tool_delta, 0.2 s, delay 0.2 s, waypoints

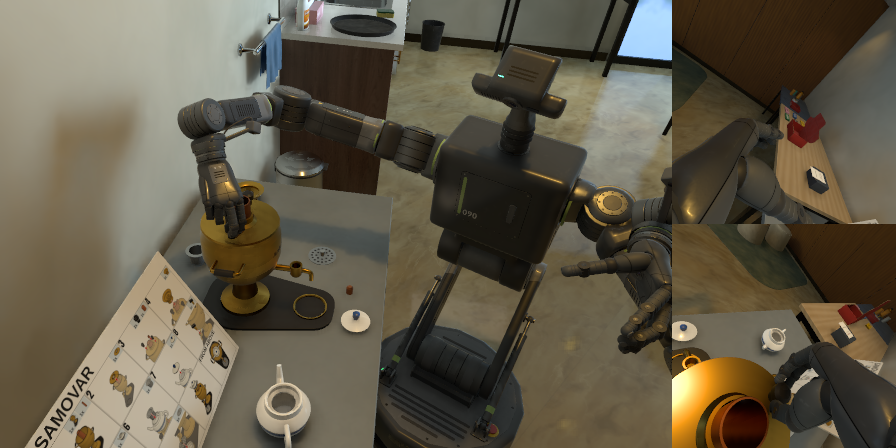R -180 635 831, 0 100 1, 46 1 -89, 20, tips 15 30 124, 23 65 125, 6 66 125, -10 40 61, -20 39 55. L 377 456 471, -93 24 -26, -27 1 96, 96, tips 15 12 123, 21 -106 124, 4 -106 125, -13 -107 122, -28 -104 102. Base. Camera 921, 4 60 80, 100 -6 0

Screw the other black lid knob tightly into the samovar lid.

R501499500499500600486t501517495i499494499m500489496r500501495l500501497 L500500499500500500500 B500500500
